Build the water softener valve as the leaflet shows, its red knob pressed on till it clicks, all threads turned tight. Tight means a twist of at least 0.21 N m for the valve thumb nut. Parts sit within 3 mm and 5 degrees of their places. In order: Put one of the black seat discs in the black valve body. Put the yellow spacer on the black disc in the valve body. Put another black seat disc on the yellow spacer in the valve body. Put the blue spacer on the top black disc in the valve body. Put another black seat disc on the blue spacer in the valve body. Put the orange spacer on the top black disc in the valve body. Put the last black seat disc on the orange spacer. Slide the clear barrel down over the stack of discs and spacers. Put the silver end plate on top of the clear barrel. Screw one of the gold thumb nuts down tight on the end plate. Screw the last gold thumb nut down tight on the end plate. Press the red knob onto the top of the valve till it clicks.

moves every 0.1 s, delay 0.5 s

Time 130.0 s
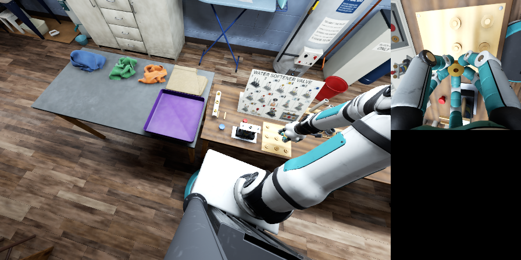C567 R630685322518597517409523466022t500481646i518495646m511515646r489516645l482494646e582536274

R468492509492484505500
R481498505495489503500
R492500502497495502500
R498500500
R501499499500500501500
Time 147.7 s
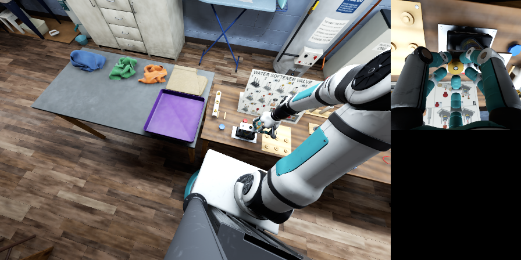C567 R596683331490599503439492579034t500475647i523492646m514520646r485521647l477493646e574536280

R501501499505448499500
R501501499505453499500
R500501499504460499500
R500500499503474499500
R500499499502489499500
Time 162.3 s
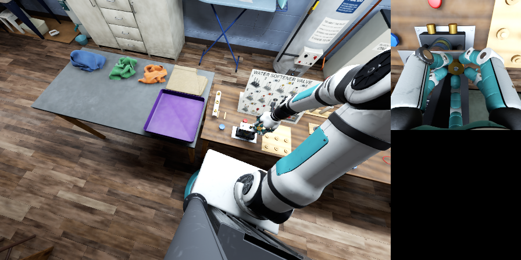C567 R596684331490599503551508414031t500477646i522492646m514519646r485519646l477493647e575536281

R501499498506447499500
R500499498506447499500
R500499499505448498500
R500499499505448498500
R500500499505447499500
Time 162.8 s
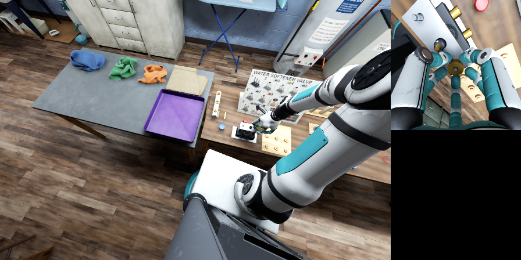C567 R596684331489599503599511497033t500475647i523492646m514520647r485520646l477493647e575536281

R500500499505447499500
R501499499506447499500
R501499499506448499500
R500500498506448498500
R500500499505448498500
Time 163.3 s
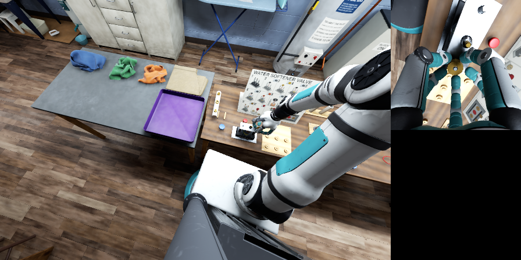C567 R596684331490599502557504582033t500475647i523492646m514520647r485520646l477493647e575536281

R500500499504454499500
R500501499504464499500
R500500499503479499500
hold
R500499498500499500500
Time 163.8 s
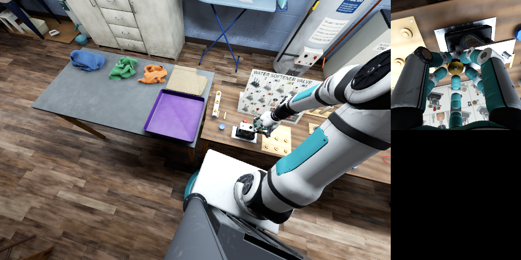C567 R596684331490599503462494592033t500475647i523492646m514520647r485520646l477493647e574536281

hold
Rt500502500i499501500m499498500r500499500l502500500
R501500499t500505500i496502500m497496500r502497500l505501500
R501501499500501500500t500505500
R500500499500504500500t500505500i496501500m497496500r503497500l505502500
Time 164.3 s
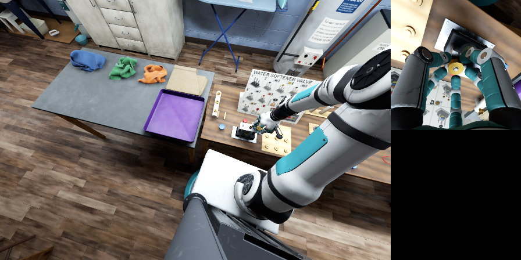C567 R596684331490600503426491567033t500475647i523492646m514520647r485520646l477493647e575536281

R500499499499509500500t500500499i495501500m499499500r503497500l504502500
R500499499498521501500i500499500r503497501l500501500
R500500499497534501500t500502499i499501499m498498499r501498500l502500499
R500500499496543501500t500508497i491504495m493491495r504494496l510501495
R500500498495548502500t500513494i483507490m489485490r508488490l518504490
R500500498495551502500t500517491i477509485m485480485r512483486l524506485
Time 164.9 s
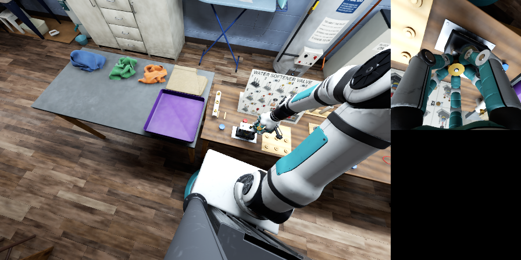C567 R596685331491600503429491570026t500479647i520493647m513517647r487517646l481494647e575537282

R500499499495551501500i478508486m486481486r512483488
R499499499495552501500m487481486r511484489l523505486
R499499499495553502500t500516491l523504487
R500499499495554502500i479509487
R500499499495554502500
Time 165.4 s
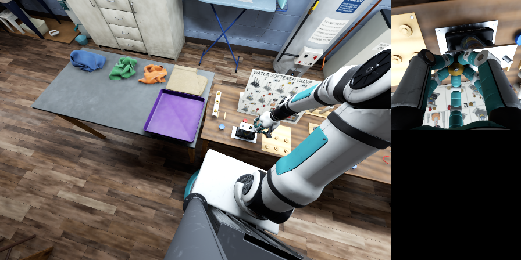C567 R596685331490599502494497600022t500481646i519493646m511516647r490515645l482496646e575537282

R499498499495553502500
R499499499495552502500
R499499500495551502500t500517491i480511487m486483487r508484490l524501486
R500498500495551502500i481513487m484484487l524498486
R500499500495552502500i482515487m482486487r504481490l524496486
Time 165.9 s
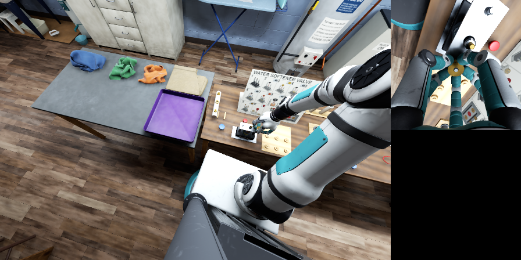C567 R596685331490599502580506560021t500481646i518492646m511515646r490515645l482497646e575537282

R500499499495552502500
R500499499495552502500i485516489m479491489r500478490l526493487
R500499499495552501500t500517490i485517488m477492488r500477489l526492486
R499499499495549501500
R499499499496543501500i486516489m478492489r505479489l527494485
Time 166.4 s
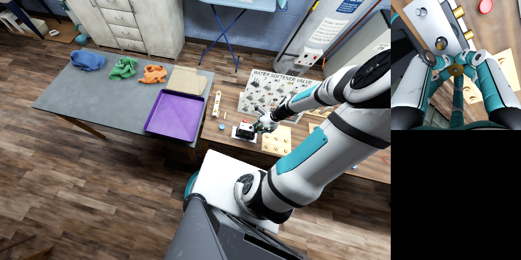C567 R596685331490599503594511467021t500481646i515490645m515510645r495518645l481500646e575537282

R499499499497531501500m477492488l528493484
R499499499499516501500i486517489m476493488
Ri487516490m474493487r505477488l526503484
Rt500514492i489514491m475492487r505475487l518515487
R497499496i490512492l515517488
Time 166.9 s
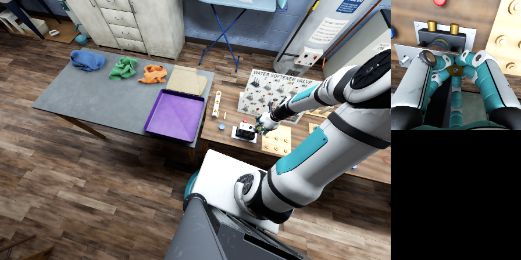C567 R596685331490599503537506407021t500482646i515491645m514511645r490516646l480498647e575537282

R499499499500500500500i490506494m477492488r507475486l516517488
hold
Ri491504495l517518487
hold
R497499497t500507496i495502497m487492492r508483492l512509492
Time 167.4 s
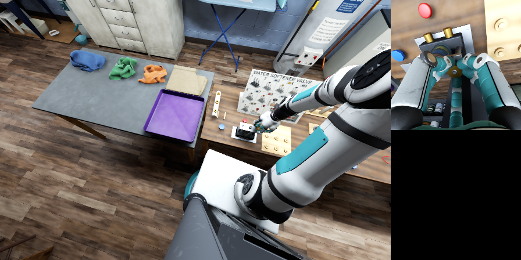C567 R596685332490599504509504401021t500484645i514498644m512512645r488520647l489485644e574537281

R496500496t500502499i499501499m496498498r502495498l502503498
R495500495500501501500t500499500i501500500m500501500r499500500l498500501
Rm500501500r499500500l496501501
Rt500499499m499502500r498501500l495501501
R497500496i500501499l496502500
Rt500497499i502500499m499504499r497503500l495501500
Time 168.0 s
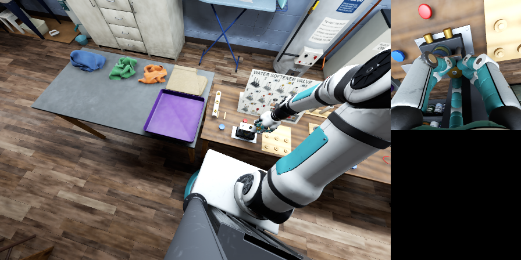C567 R596685332491599504510504401022t500485645i514498644m512512646r487521648l491485644e575537281

R498499497t500492500i507497500m501507499r496504500l490502501
R498496497t500490501i509495500m501508499r497501499l489504502
R499488498500497500500i509494501r499499499l491505502
R505484498501492499500t500497501i505496501m501503501r501497499l495504501
R521490494503480497500t500500501i501499502m501500501
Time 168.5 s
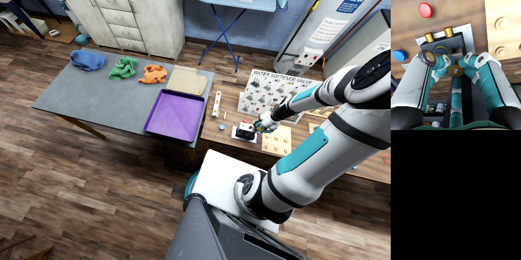C567 R596685331490599504508505400028t500481645i518497645m515515647r486523648l485485645e575536281

R535499490505470496500i499500501l499501500
R541504489507466494500
R542507488508467491500l500501500
R541508488507468489500
R540508488505468488500
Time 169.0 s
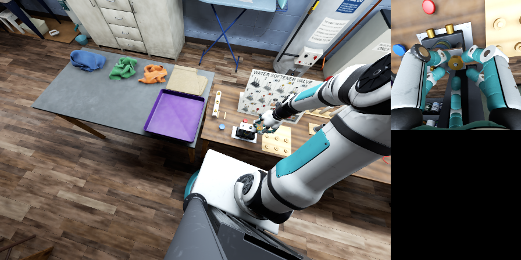C567 R599680330492600504523506403039t500472646i527491646m516523646r484523647l474491646e574534277

R540508489504469488500
R541508489502468487500
R544508488500467486500
R546510488498465487500
R548510487496464487500
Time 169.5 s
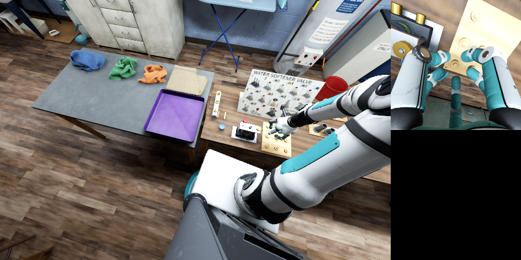C567 R622684325502599514576507436038t500473646i526492647m516522647r484522646l474492646e583536275

R550510487494463487500
R550510487492463487500
R549510487491463488500
R549510487490463490500
R550510487489463493500
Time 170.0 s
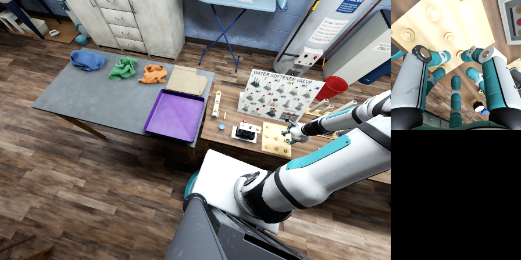C567 R647689319515597519599486494038t500473646i526492647m516522647r484522646l474492646e594542275

R551510487488463496500
R550510487487463500500
R549510488487463503500
R544510490488465506500
R537511491490469508500
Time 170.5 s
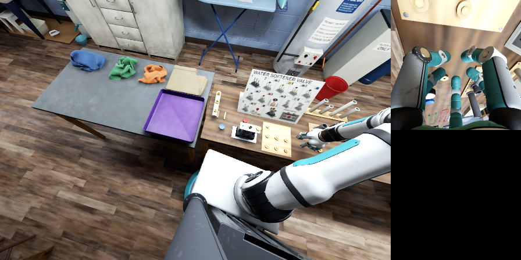C567 R674695312521597515575475562038t500473646i526492647m516522647r484522646l474492646e609552274

R525510494493476508500
R514508497496484506500
R505504499
R500500500500498500500
hold
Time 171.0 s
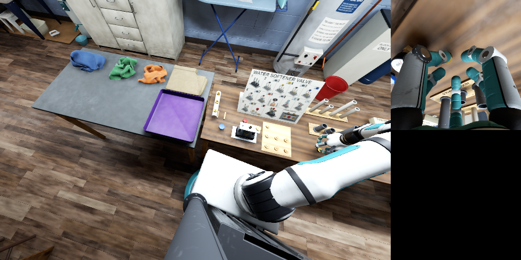C567 R699702305506600503520496598038t500473646i526492647m516522647r484522646l474492646e624572274

hold
hold
hold
hold
R498498500
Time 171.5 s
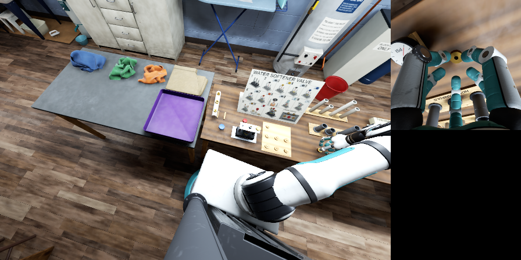C567 R702704304500600500505500600038t500473646i526492647m516522647r484522646l474492646e628579274

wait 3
R499506499
R499513499
R499516499
R499516500
R498515499
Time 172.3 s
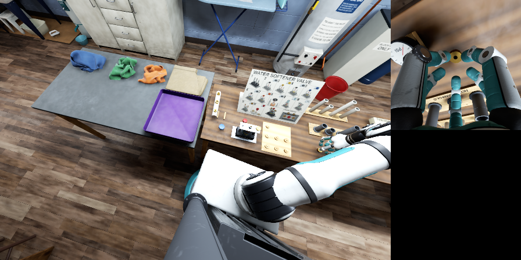C567 R702704305500600500505500600038t500473646i526492647m516522647r484522646l474492646e628579274

R499511500
R499505499
hold
hold
hold
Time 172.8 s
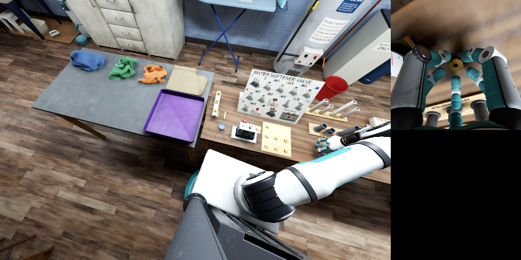C567 R702713305500600500505500600038t500473646i526492647m516522647r484522646l474492646e630584275

Rt500501500i498501500m499499500r501499500l501500500
R499499500500501499500t500505500i495502500m497496500r503496500l505501500
Rt500508500i492503500m495493500r505493500l508502500
R499498500500500500500t500505500i495501500m497496500r503496500l510503500
Rt500505500i495501500m497496500r503496500l505502500
R499497500t500501499i499500499m499499499r501499499l501500499
R499489499501498500500t500505497i492503496m494493496r505493496l506502496
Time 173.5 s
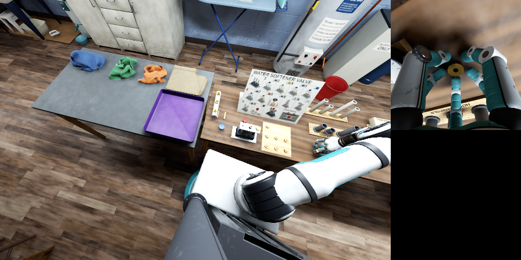C567 R702714304500600500506500600037t500473646i525492647m516521647r485522646l474492646e630585275

R496479500501494499500t500510495i486505492m490487492r508488492l513504492
R484472503501484497500t500511495i485505492m490487492r509487492l515505492
R469471507501475495500t500508496i489504494m493490494r507490494l512504494
R457474509502471492500m493491494r508491494
R451478510503470489500t500509495i488504493m492489493r509489493l513504493
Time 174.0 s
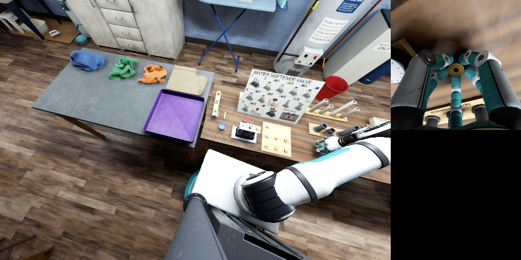C567 R702714305500600500506500600025t500479647i520494647m513517647r488517647l480494647e630584275

R448482511503471487500t500510495i486504492m490488492r510488492l515504492
R447484511503472487500t500511494i484505491m489486490r511486490l517505490
R446485511501472490500
R447485511499473493500i485505491
R448485511497473495500m489487491r511487491
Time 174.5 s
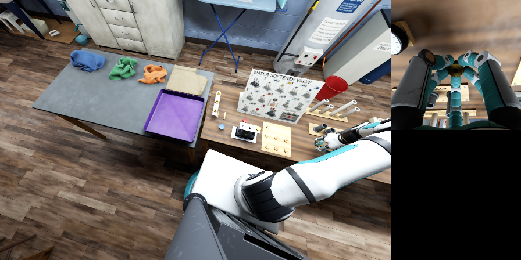C567 R688700308510599504467499594022t500481646i518494646m512515646r488516646l481494646e617561275

R449485511497472496500
R449485511496472497500
R448485511495473498500
R448485512495473498500
R449485512496472498500
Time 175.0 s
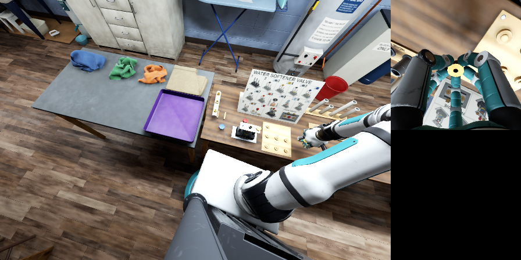C567 R661692315524596516424508564022t500481646i517494646m512515646r489515646l482494646e599545275

R449485512498472497500
R449485512499472497500
R449485512497472498500l517504491
R449485512495473499500
R449485512492472502500
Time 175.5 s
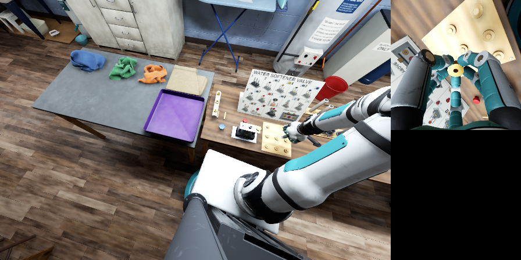C567 R633684322520596519403517516022t500481646i517494646m512515646r489516646l482494646e582535273

R449485513489472504500
R449485514488471504500
R450488514489470503500
R454493513491470503500
R460500510492472502500
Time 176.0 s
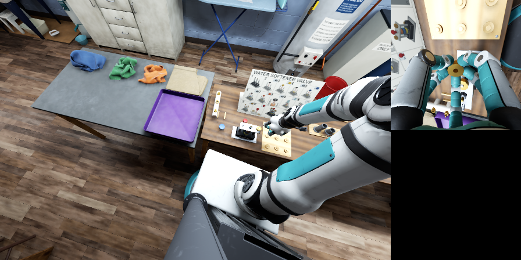C567 R605676329514597522409521464022t500481646i517494646m512515646r489516646l482494646e567530268

R475507506493478502500
R489511503496485502500
R497508501498493502500t500509495i488505493m490490492r509489493l514502492
R500502500t500507497i490504495m491492494r507491495l512501494
hold
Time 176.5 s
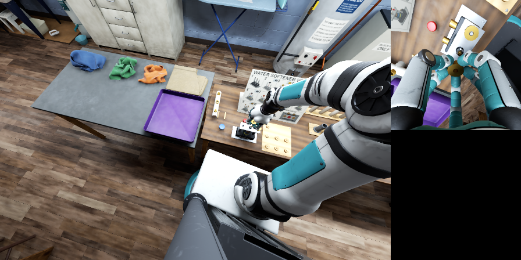C567 R578671336502600506443506418022t500481646i517494646m512515646r489516646l482494646e560530271

Rt500508496i490503495r508491494l512503494
Rm493491494
hold
R502499498
hold
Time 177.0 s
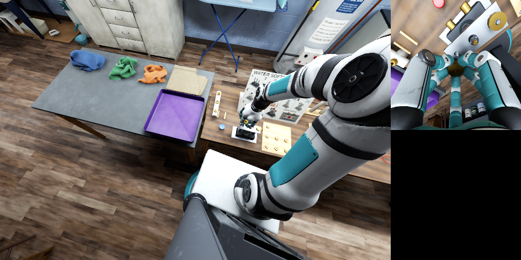C567 R573675337499600500459499409023t500481646i518495646m511516646r488515646l482493646e560532276

R502499498
hold
Ri490502495r509492494l511504494
hold
R500504499500500499500
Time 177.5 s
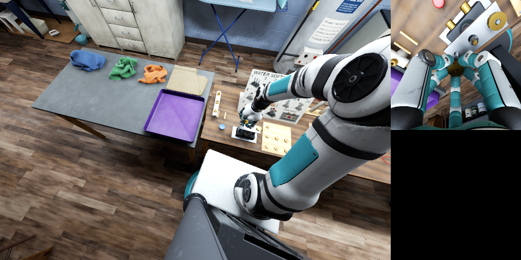C567 R573675337499600500459500409023t500481646i518495646m511516646r488515646l482493646e561531276

R500512498
R500516498
R501515499501499500500
R501509499
R500503498
